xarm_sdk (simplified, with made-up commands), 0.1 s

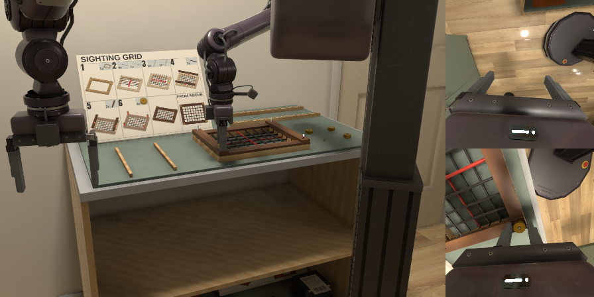R 317 -232 59, -1 0 -100, -40 92 1, 32. L 450 329 161, 0 0 -100, -88 -47 0, 110. Base. Camera -15 939 463, 26 -91 -32, -96 -27 0
right.set_servo_cartesian([317.0, -231.9, 58.7, 179.7, -0.5, -156.3])
right.set_gripper_position(249)
left.set_servo_cartesian([449.7, 329.4, 161.2, 179.9, 0.1, -62.2])
left.set_gripper_position(850)
base.move(0.0, 0.0, 0.0)

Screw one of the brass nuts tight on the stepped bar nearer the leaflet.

right.set_servo_cartesian([316.8, -232.6, 58.3, 179.6, -0.1, -126.8])
left.set_servo_cartesian([449.6, 329.3, 161.3, 179.9, 0.1, -62.2])
base.move(0.0, 0.1, 0.0)
